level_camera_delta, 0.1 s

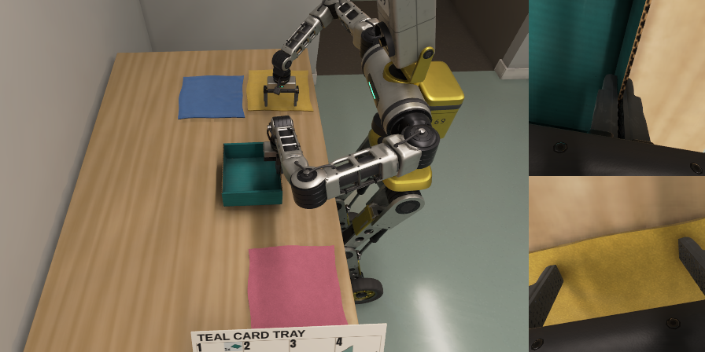R 67 1102 1242, 1 100 1, -100 1 0, 110. L 53 1052 846, 0 100 0, 100 0 4, 2. Base. Camera 1128, 0 79 61, 100 0 0

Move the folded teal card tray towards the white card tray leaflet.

R500500500500500500500 L474497470500500500498 B500500500
